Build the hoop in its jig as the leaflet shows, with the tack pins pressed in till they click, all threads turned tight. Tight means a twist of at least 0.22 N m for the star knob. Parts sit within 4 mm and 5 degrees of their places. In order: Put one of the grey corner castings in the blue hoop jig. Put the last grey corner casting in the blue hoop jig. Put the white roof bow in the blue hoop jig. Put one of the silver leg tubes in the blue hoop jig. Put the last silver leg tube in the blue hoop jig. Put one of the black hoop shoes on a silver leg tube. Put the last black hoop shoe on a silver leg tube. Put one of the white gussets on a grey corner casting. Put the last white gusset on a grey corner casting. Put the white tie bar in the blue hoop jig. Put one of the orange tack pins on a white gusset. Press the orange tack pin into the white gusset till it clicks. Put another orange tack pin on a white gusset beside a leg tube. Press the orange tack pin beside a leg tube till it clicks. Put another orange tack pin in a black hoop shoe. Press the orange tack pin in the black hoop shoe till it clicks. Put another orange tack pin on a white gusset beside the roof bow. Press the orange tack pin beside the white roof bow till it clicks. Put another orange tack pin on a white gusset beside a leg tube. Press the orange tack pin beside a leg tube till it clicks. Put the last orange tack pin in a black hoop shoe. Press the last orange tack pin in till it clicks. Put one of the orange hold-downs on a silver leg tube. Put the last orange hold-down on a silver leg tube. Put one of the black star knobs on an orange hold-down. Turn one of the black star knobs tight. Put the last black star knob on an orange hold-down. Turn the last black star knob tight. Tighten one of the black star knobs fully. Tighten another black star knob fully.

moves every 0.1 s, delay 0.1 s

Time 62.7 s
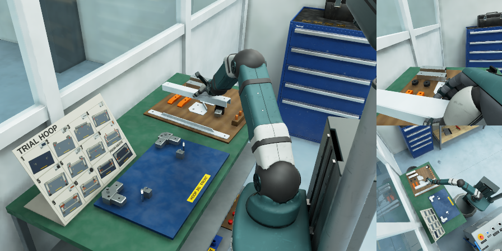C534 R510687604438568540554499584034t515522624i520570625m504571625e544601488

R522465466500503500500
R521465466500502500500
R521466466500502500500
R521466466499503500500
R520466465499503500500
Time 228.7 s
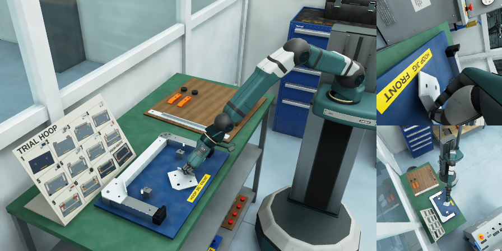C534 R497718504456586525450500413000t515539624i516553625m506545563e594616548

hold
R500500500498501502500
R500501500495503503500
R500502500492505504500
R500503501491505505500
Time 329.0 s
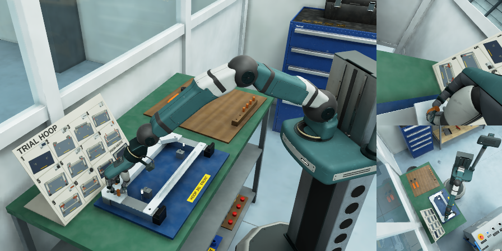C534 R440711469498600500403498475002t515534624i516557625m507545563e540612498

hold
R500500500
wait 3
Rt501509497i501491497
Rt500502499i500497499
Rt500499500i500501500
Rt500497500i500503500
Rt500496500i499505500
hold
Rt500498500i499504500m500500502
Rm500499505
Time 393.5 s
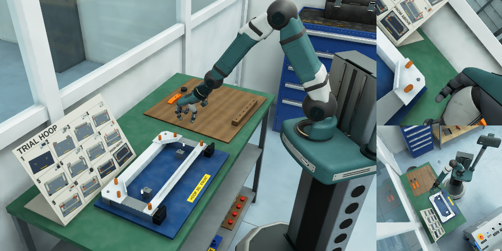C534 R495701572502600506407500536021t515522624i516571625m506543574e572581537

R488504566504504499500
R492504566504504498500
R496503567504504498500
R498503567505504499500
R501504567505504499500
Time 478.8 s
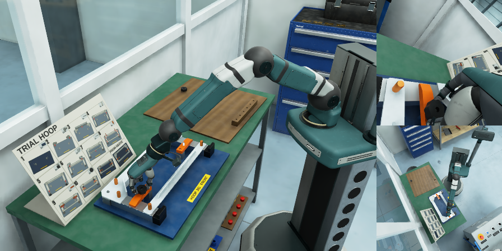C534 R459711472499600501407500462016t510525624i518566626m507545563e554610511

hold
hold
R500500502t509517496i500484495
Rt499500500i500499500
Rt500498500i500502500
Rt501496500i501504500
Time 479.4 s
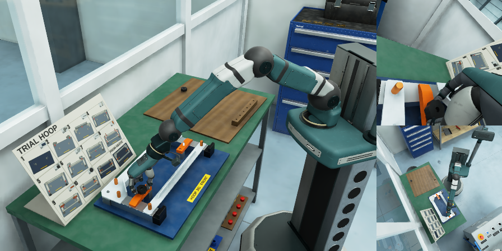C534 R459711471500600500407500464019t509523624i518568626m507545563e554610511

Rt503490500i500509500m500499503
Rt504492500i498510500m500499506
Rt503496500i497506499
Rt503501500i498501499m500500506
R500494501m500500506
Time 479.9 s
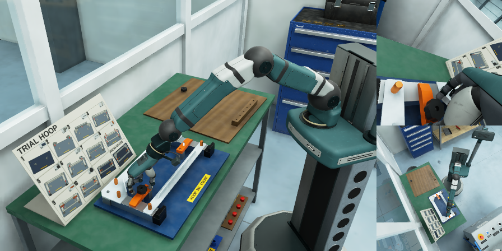C534 R459711472500600500406500465030t514516624i516577625m507544569e554610511

R500486502
R500480511500502500500
R499478525500504500500m500500501
R499483542500507500500
R501492557500509500500
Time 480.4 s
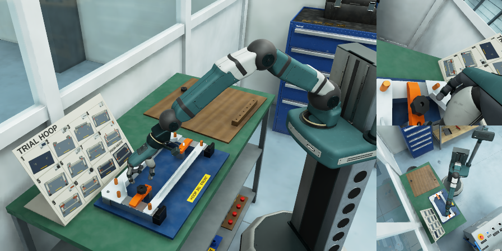C534 R459702482500600500405500470028t515517624i516576625m507544574e557603516

R503499565500510500500
R504501568500511500500
R506501569500511499500
R508501569500511499500
R509502569500511500500
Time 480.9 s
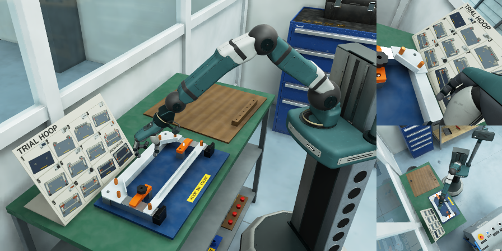C534 R461702515500600500401500489028t515517624i516576625m507544574e559597530

R508501569500512500500
R507501569500512500500
R506501570501512500500
R505502570501511499500
R504502570501512499500
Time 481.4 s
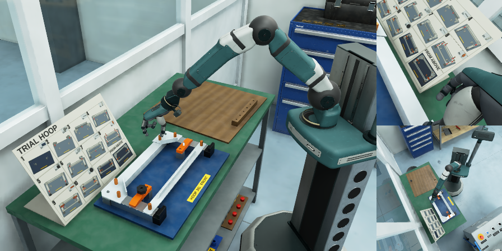C534 R464703547500600500400500509028t515517624i516576625m507544574e561594541

R505501570500512500500
R507501569500512500500
R510501569500512500500
R512501569501511500500
R514501569501511500500
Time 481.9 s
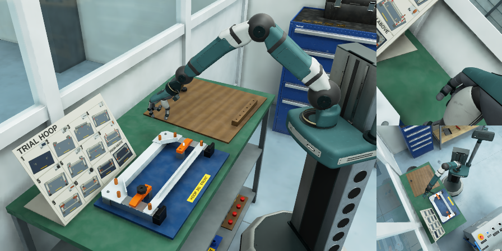C534 R467704585500600500405501532028t515517624i516576625m507544574e562597558

R516501568500512500500
R516502567500512500500
R515502568501511500500
R514501568501510500500
R513501568501510500500
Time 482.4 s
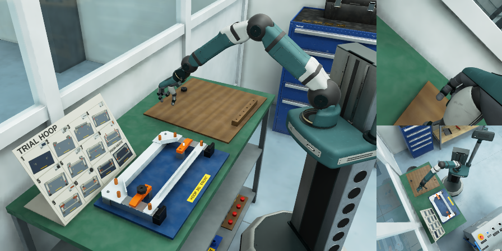C534 R474705620501600500414501550028t515517624i516576625m507544574e563603572

R513501568501510500500
R514501568500510500500
R516501567500510501500
R518501566501510501500
R520501566501509500500
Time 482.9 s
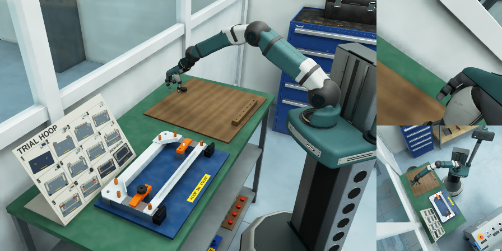C534 R480705655500600499424501565028t515517624i516576625m507544574e565615587

R522501565501509500500
R522505559501508500500
R519511548501507501500
R514518532501505500500
R507522516
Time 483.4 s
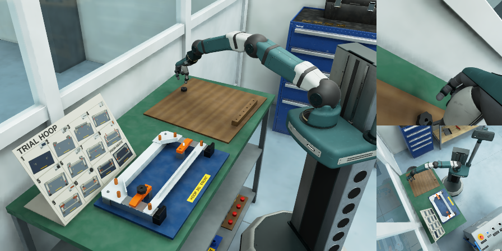C534 R489708680500600500433500574028t515517624i516576625m507544574e567629598

R503518506
R501509502
hold
hold
Rt500501500
Rt501505500i500496500
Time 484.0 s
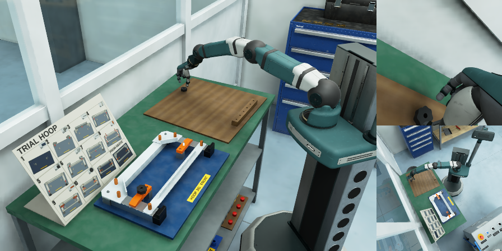C534 R490714683500600500434500575028t515517624i516576625m507544574e568637600

R500501500t500501500i499500500
R501507499t500505500i500495500
R501514499t500499500i500501500
R501517499
R500516500
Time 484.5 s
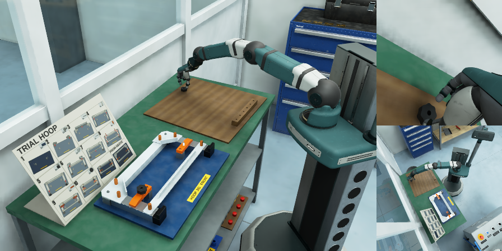C534 R490719683500600500434500575024t515520624i515574625m507544574e567639601

R500512499
R500508499t500499500
R500503500
hold
hold
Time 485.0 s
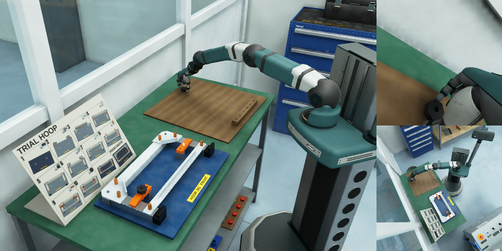C534 R490723683500600500434500575026t515519624i515575625m507544574e567641601

hold
Rt500505500i500496500
hold
Rt500505500
Rt500504500i500496500
Rt500504500i500496500
Rt500504500
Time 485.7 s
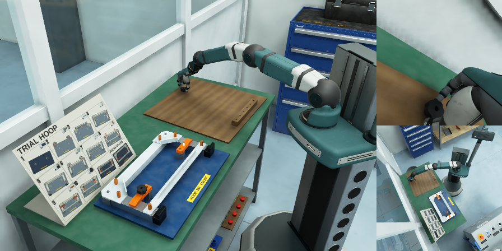C534 R490723683500600500434500575018t515524624i515570625m507544574e567641601

Rt500502500i500498500
Rt501507498i501494498m500500498
Rt501512497i501489497m500500497
Rt501512497i501488497m500500497
Rt501512497m500500497
Rm500500497
Rm500500497
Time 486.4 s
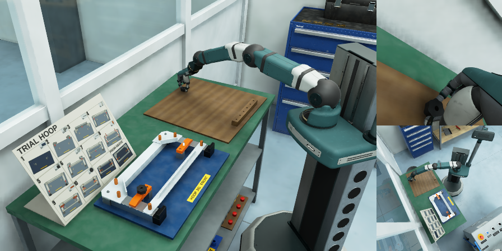C534 R490723683500600500434500575016t515526624i515569625m507544570e567641601

Ri502488497m500500497
hold
R500495500m500500497
R500486500
R500474499t500512497m500500497
R500463498500500500500
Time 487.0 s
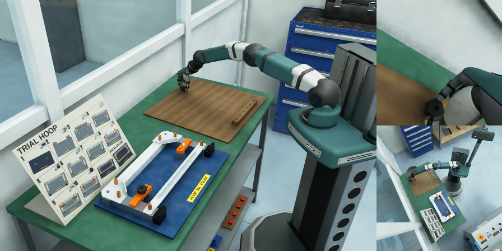C534 R490719683500600500434500575016t515526624i516569625m507544565e568637600

R494461487500499500500
R486468468500496500500
R480479451500493500500
R478490442500491499500
R479497439499491499500
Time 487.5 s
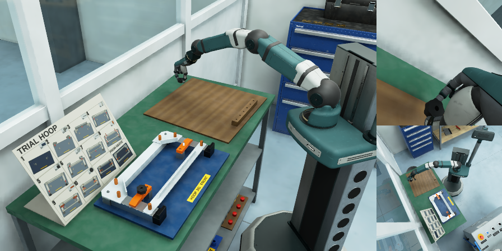C534 R486704671499600500430499571016t515526624i516569625m507544563e567622594

R480500438499491500500
R483500436499491500500
R485500435500491500500
R488500435500491500500
R490500435499491499500
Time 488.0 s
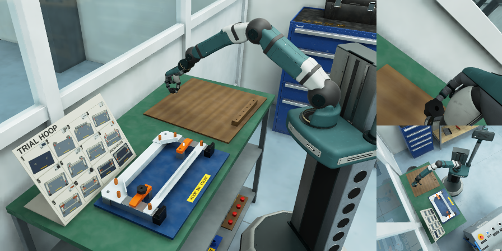C534 R477704636499600501418499557016t515526624i516569625m507544563e565605577

R493499435499490499500t502512497m500501499
R495499434500490500500
R498500434500490500500
R501500434499490500500
R504500434499490499500
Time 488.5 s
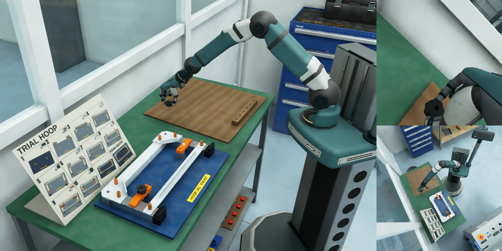C534 R475704606500600501410499543016t515526624i516569625m507545562e565597566

R508500434499490499500
R511500434499490500500
R513500435499490500500
R516500436500489500500
R519500437500489499500
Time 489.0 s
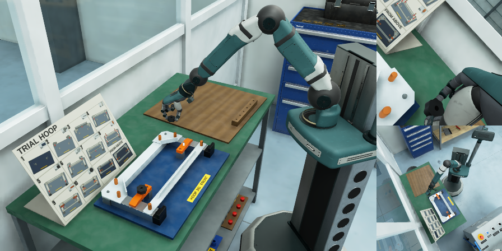C534 R482704570500600500403500524016t515526624i516569625m507545562e570587550

R521499441499489499500
R520499449499491500500
R517501460499493500500
R513504471499495499500
R508504481500496499500
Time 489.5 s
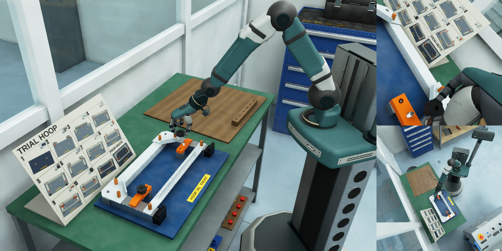C534 R491704546500600500400500509016t515526624i516569625m507545562e575582542

R504503491500498500500
R501501497
hold
hold
hold
R501502500
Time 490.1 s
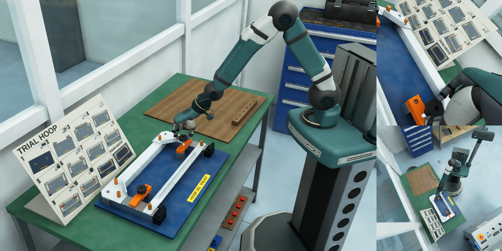C534 R494705541500600500400500506016t515526624i516569625m507545562e576582540

R501504500499501500500
R501504500
hold
hold
hold
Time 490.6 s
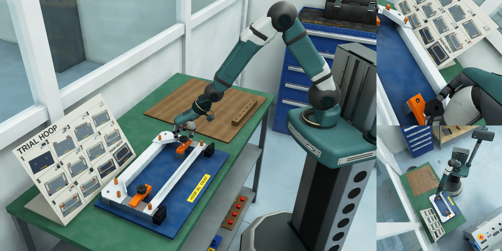C534 R494706541500600499400500507016t515526624i516569625m507545562e575582540

R500501500
R500503500
R500505500501499500500
R500506500
R500506500
R500506500
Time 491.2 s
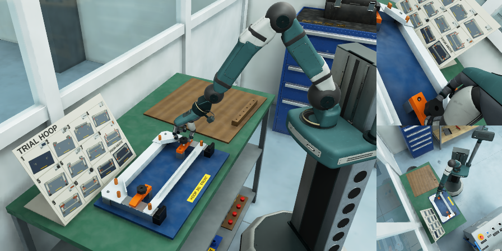C534 R494708541500600500400500506016t515526624i516569625m507545562e573584540

R500504500
hold
R500501500
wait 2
Rt501506499i500494499
Rt499500500i500499500
Rt500498500i500502500
Rt500496500i500504500
Rt500492500i500507500m500499503
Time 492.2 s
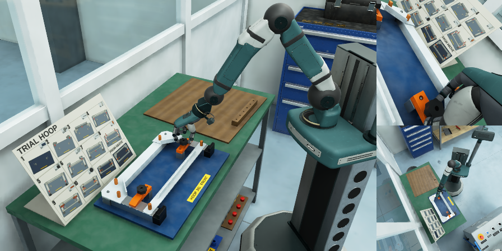C534 R494710541500600500400500506019t515524624i516571625m507545562e572584540

Rt500492500i500507500m500499506
Rt500495500i500503500
Rm500500506
R499499500500500502500m499500506
R498497500500500506500m499500505
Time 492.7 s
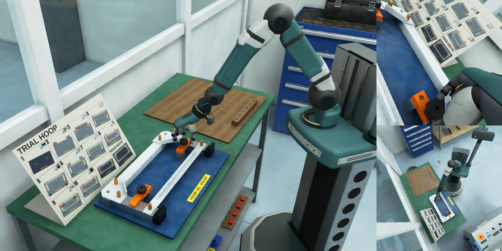C534 R494710541499600500400499506029t515517624i516577625m507544571e572584540

R497495500501500510500
R497494501501500511500m500500502
R496496498500500508500i499501500
R493499492500498504500
R490500488
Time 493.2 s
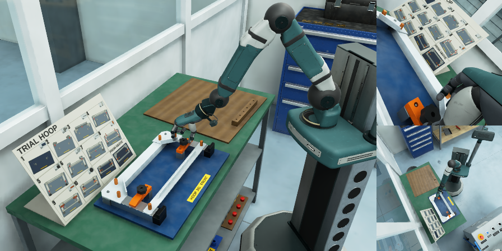C534 R492708541485599501401485506030t514515624i515577625m506544574e573584540

R488500489500498501500
R486500493500498500500t502506500
R485500497t502508500
R485500502500500500500t500509500
R486500506500501501500t497510500
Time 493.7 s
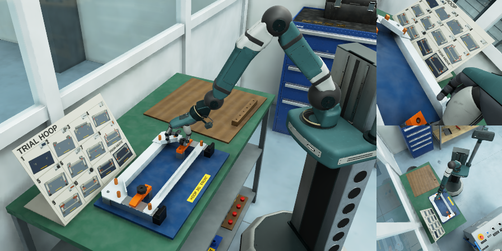C534 R486708537485599500401485503034t519512625i515577625m506544574e570586539

R489500510500502501500t495509499
R493501513500502500500t492507499
R498501514500502500500t491502499
R502501514500502500500t492498500
R507501513500502500500t493495500
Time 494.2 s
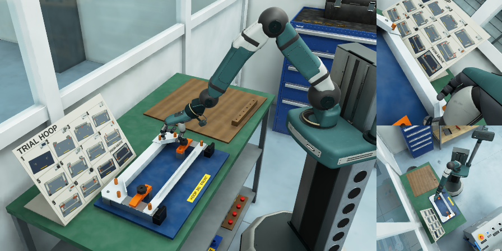C534 R482707543484599501401484507021t516525623i515577625m506544574e568587541

R510501511500502500500t496493501
R512500507t498492501
R514501503t500491501
R514500499500500500500t502492500
R513500494t504493500
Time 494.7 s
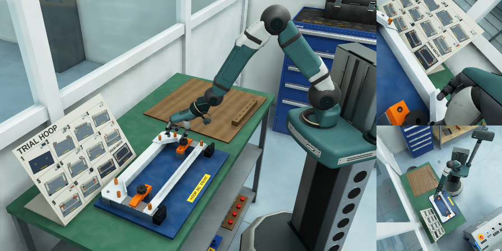C534 R488708546484599502402484509027t510518624i515577625m506544574e571585542

R510500490500498500500t505494500
R507500487500497500500t507496501
R503500485500497500500t507498501
R498500485500497500500t507501501
R493500488500498500500t504503500
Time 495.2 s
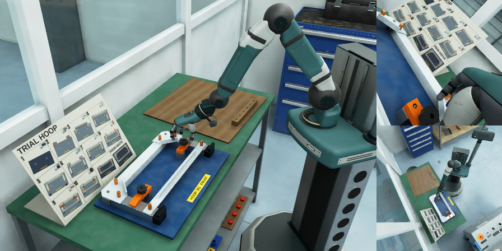C534 R491708541484599501401484505035t515511625i515577625m506544574e572584540

R490500490500498500500t503504500
R487500493t501506500
R486500497t500506500
R486500501t498507500
R487500506500501500500t497508499
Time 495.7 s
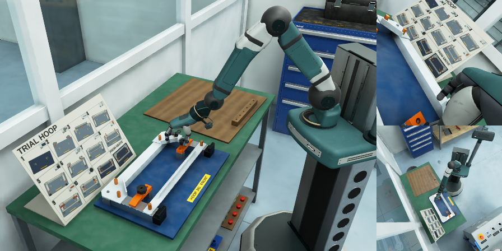C534 R485708537484599500401484503033t520513625i515577625m506544574e569586539

R489500510500502500500t495507499
R493500513500502500500t493505499
R498500515500503500500t491502500
R503501515500503500500t491499500
R507501513t492496500
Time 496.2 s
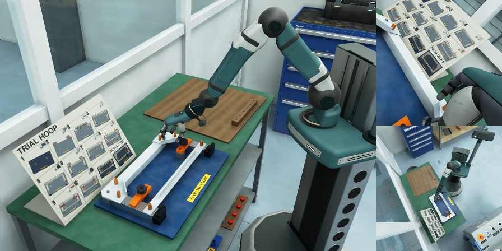C534 R482708543484599501401484507022t517524624i515577625m506544574e568587541

R511501510500502500500t494493500
R513501507t497491501
R515501503t500491501
R514501499t502491501
R513501495500499500500t504492501
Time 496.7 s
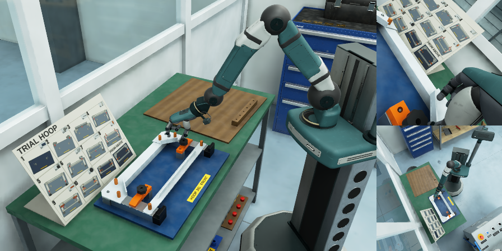C534 R488708546484599501402484509027t509518624i515577625m506544574e571585542

R511500491500498500500t505493501
R507500487500497500500t507495501
R503500485500497500500t507498500
R498500485500497500500t506501500
R496500490t504503500
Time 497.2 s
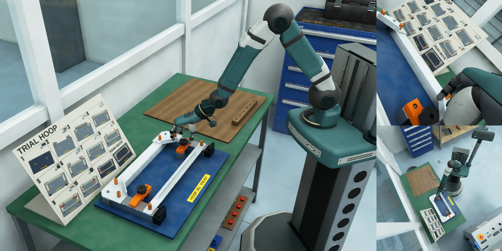C534 R491708541484599501401484505035t515510625i515577625m506544574e572584540

R497500495500499500500t503505500
R499500498t501505500
Rt499505500
Rt499505500
R497500498t498505499
R492500495500499500500t498506499
